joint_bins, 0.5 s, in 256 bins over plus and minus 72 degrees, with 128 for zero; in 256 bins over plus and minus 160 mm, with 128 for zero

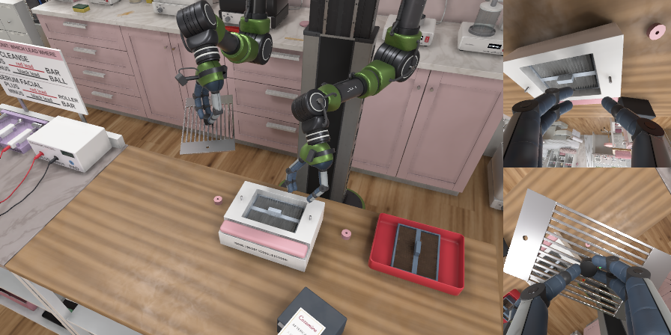R joints 3 5 124 29 -99 129, 509 -202 348, 13 -11 -99, -54 -84 2, 15, tips 0 -17 144, 12 15 146, -12 15 145. L joints -30 -3 98 -44 -81 -64, 511 67 160, 43 -18 -88, 30 95 -4, 41, tips 0 30 145, 12 -29 147, -12 -28 147. Torso joints 808. Base. Camera 1162 241 887, -65 -32 -69, -40 91 -5

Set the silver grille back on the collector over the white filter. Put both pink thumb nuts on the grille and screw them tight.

115 133 96 144 126 80 0 128 128 128 128 128 128 128 128 128 143 130 132 164 94 183 84 128 128 128 128 128 128 128 128 128 128 128 128 128
